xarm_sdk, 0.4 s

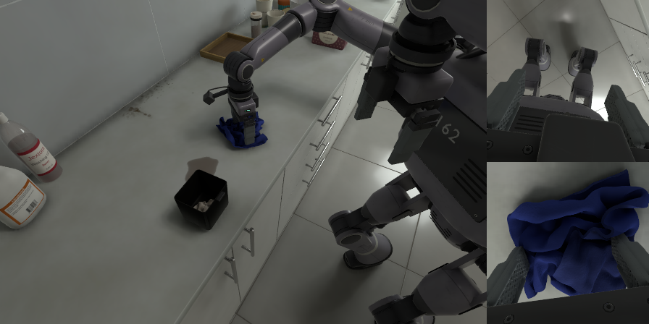R 498 -354 26, -1 0 -100, 15 -99 0, 94. L 342 -6 287, 0 0 -100, 0 -100 0, 94. Camera 617 265 599, -12 -64 -76, -97 22 -4
right.set_servo_cartesian([498.5, -353.8, 26.0, 179.9, 0.6, 8.5])
right.set_gripper_position(849)
left.set_servo_cartesian([341.7, -6.2, 286.6, 179.9, 0.0, 0.2])
left.set_gripper_position(850)

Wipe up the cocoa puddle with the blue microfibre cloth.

right.set_servo_cartesian([498.3, -354.0, 25.1, 179.9, 0.4, 8.5])
right.set_gripper_position(668)
left.set_servo_cartesian([341.7, -6.3, 286.6, 180.0, 0.0, 0.2])
